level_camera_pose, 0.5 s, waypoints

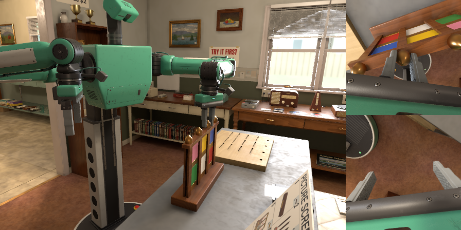R -289 207 672, 0 100 0, 20 0 -98, 110. L 143 273 920, -1 100 0, -82 0 -57, 25. Base. Camera 527, 0 25 97, 100 -1 0
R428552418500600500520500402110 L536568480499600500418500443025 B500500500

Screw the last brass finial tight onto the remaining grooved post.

L535568480499600500413500549000
